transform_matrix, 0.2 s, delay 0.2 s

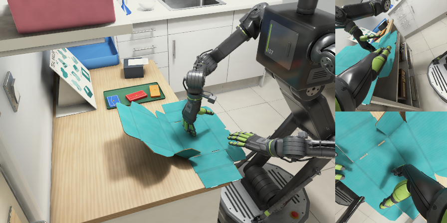R 396 -15 849, -58 -16 -80, 78 18 -60, 96, tips 15 -12 123, 21 105 124, 4 103 126, -13 107 122, -28 104 102. L 277 185 809, 9 -24 -97, -31 91 -26, 29, tips 55 -104 74, 27 -143 97, 4 -153 102, -18 -145 97, -40 -122 87. Base. Camera 802 831 1589, -23 -78 -59, -95 31 -3
right matrix: -0.242 0.776 -0.582 0.396 0.970 0.182 -0.160 -0.015 -0.018 -0.604 -0.797 0.849; gripper: 0.096; thumb: 0.015 -0.012 0.123; index: 0.021 0.105 0.124; middle: 0.004 0.103 0.126; ring: -0.013 0.107 0.122; little: -0.028 0.104 0.102
left matrix: -0.945 -0.314 0.091 0.277 -0.327 0.913 -0.242 0.185 -0.007 -0.259 -0.966 0.809; gripper: 0.029; thumb: 0.055 -0.104 0.074; index: 0.027 -0.143 0.097; middle: 0.004 -0.153 0.102; ring: -0.018 -0.145 0.097; little: -0.040 -0.122 0.087
base: 0.000 0.000 0.000

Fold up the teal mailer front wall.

right matrix: -0.243 0.722 -0.648 0.391 0.970 0.168 -0.176 -0.017 -0.019 -0.672 -0.741 0.842; index: 0.021 0.106 0.124; middle: 0.004 0.121 0.123
left matrix: -0.864 -0.475 0.167 0.204 -0.502 0.785 -0.363 0.162 0.041 -0.397 -0.917 0.763; gripper: 0.030; thumb: 0.056 -0.104 0.074; index: 0.026 -0.143 0.096; middle: 0.005 -0.153 0.101; ring: -0.017 -0.145 0.098; little: -0.040 -0.124 0.084
